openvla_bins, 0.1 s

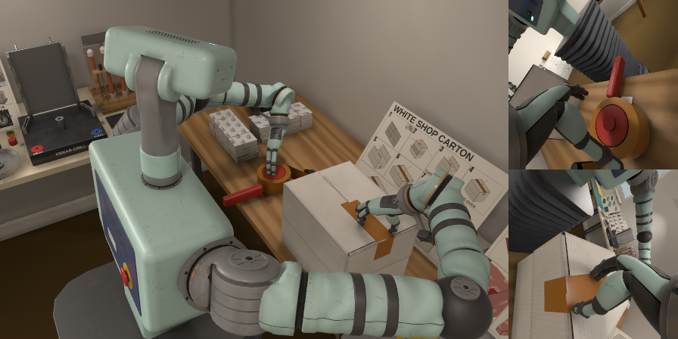R 279 127 1056, 8 59 80, -91 -29 30, 54, tips 13 6 105, 18 72 105, 3 72 105. L 61 -23 1448, 6 78 62, 17 -62 77, 81, tips 13 25 95, 18 -103 95, 3 -104 96. Base. Camera 997, 0 -77 -64

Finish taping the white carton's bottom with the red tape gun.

128 128 128 128 128 128 175 128 128 128 128 128 128 128 128 128 128 128 128 128 128 125 255 128 126 129 128 130 130 128 130 130 128 128 128
